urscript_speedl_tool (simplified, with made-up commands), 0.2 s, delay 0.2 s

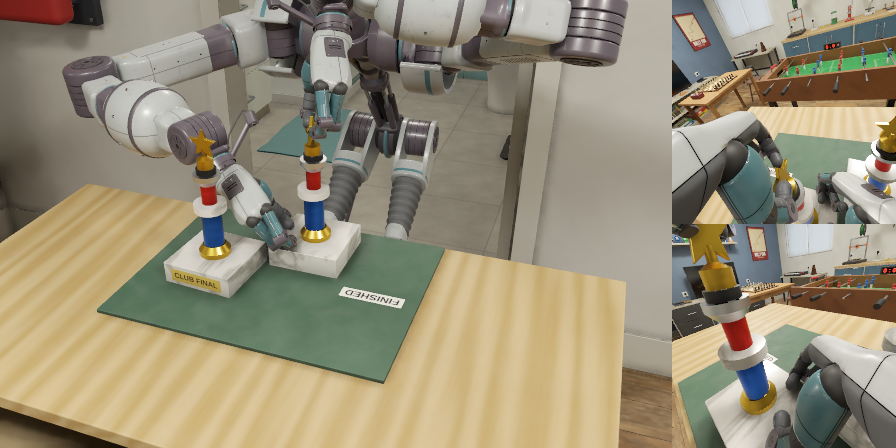R -89 672 1099, 61 78 9, 16 -1 -99, 20, tips 26 29 132, 25 85 134, 9 54 91. L -46 471 1105, -23 97 -7, -30 0 96, 8, tips 25 -38 133, 26 -79 135, 9 -54 93. Camera 1558, -1 51 86, 100 1 0

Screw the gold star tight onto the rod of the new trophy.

right: speedl(in_tool([0.000, 0.000, 0.000, 0.00, 0.00, 0.00]), a=5)
right: rq_move(207)
right: set_thumb([0.000, 0.000, 0.000])
right: set_index([0.000, 0.000, 0.000])
right: set_middle([0.000, 0.000, 0.000])
left: speedl(in_tool([-0.004, 0.001, -0.002, -0.10, -0.27, 0.69]), a=5)
left: rq_move(240)
left: set_thumb([0.000, 0.000, 0.000])
left: set_index([-0.001, 0.005, 0.006])
left: set_middle([0.000, 0.000, 0.000])
